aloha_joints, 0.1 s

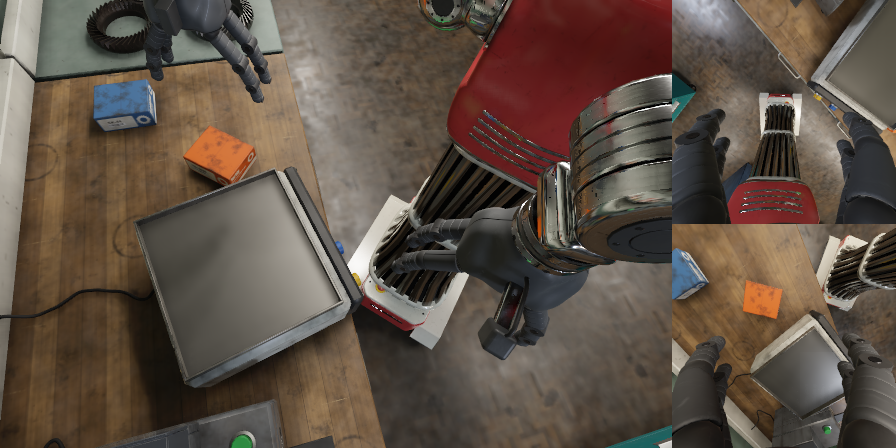R joints 2 118 12 106 -60 93 91, 374 -467 332, 0 0 -100, -32 95 0, 126, tips 18 -74 147, 18 74 147, -18 74 147, -18 -74 147. L joints 120 9 -93 79 -63 97 -19, 470 -32 348, 0 0 -100, 0 -100 0, 126, tips 18 74 147, 18 -74 147, -18 -74 147, -18 74 147. Torso joints 499. Camera 641 -128 729, -38 -15 -91, -52 85 7
[2.094, 0.150, -1.621, 1.381, -1.094, 1.686, -0.324, 1.00, 0.018, 0.074, 0.147, 0.018, -0.074, 0.147, -0.018, -0.074, 0.147, -0.018, 0.074, 0.147, 0.029, 2.062, 0.204, 1.848, -1.042, 1.615, 1.584, 1.00, 0.018, -0.074, 0.147, 0.018, 0.074, 0.147, -0.018, 0.074, 0.147, -0.018, -0.074, 0.147, 0.499]

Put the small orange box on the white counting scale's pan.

[2.094, 0.151, -1.621, 1.380, -1.094, 1.687, -0.324, 1.00, 0.018, 0.074, 0.147, 0.018, -0.074, 0.147, -0.018, -0.074, 0.147, -0.018, 0.074, 0.147, 0.052, 1.985, 0.166, 1.876, -1.118, 1.617, 1.424, 1.00, 0.018, -0.074, 0.147, 0.018, 0.074, 0.147, -0.018, 0.074, 0.147, -0.018, -0.074, 0.147, 0.499]
